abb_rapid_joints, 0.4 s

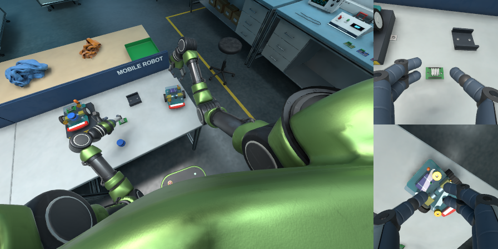R joints 0 39 79 27 -87 141, 718 -173 1023, 0 0 -100, -71 -70 0, 23, tips 0 -21 145, 12 20 146, -12 20 146. L joints 23 -5 121 57 -84 63, 561 277 991, 77 0 -63, 5 -100 6, 43, tips 0 31 145, 12 -30 146, -12 -30 147. Torso joints 649. Base. Camera 92 -20 1633, 41 -14 -90, -33 -94 0
T_ROB_R: MoveAbsJ [0.3,38.7,78.9,27.2,-87.1,141.4], vmax, fine, tool0;
T_ROB_R: g_MoveTo 23.4;
T_ROB_R: Set_thumb [0.0,-20.7,145.4];
T_ROB_R: Set_index [11.5,19.9,146.2];
T_ROB_R: Set_middle [-11.5,19.8,146.3];
T_ROB_L: MoveAbsJ [22.8,-5.2,121.0,57.0,-84.3,63.0], vmax, fine, tool0;
T_ROB_L: g_MoveTo 43.4;
T_ROB_L: Set_thumb [0.0,30.5,145.3];
T_ROB_L: Set_index [11.5,-29.6,146.2];
T_ROB_L: Set_middle [-11.5,-30.3,146.5];
Set_torso [649.4];
Set_base [0.0,0.0,0.0];

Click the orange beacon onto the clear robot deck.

T_ROB_R: g_MoveTo 23.5;
T_ROB_R: Set_thumb [0.0,-20.2,145.3];
T_ROB_R: Set_index [11.5,19.4,146.2];
T_ROB_R: Set_middle [-11.5,19.3,146.2];
T_ROB_L: MoveAbsJ [40.7,-2.9,109.8,64.1,-81.2,42.1], vmax, fine, tool0;
T_ROB_L: g_MoveTo 43.1;
T_ROB_L: Set_thumb [0.0,30.7,145.4];
T_ROB_L: Set_index [11.5,-29.8,146.2];
T_ROB_L: Set_middle [-11.5,-30.6,146.5];
Set_base [0.1,0.1,0.0];
